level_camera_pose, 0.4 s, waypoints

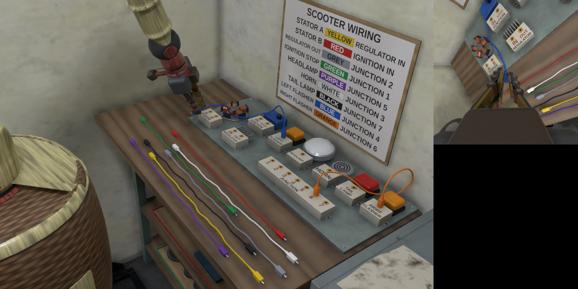R -59 674 1196, 26 88 39, -5 42 -91, 11. Base. Camera 806, 0 56 83, 100 0 0
R485668549526588539495542409011 B500500500

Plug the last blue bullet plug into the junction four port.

R511665520552576539520534408000
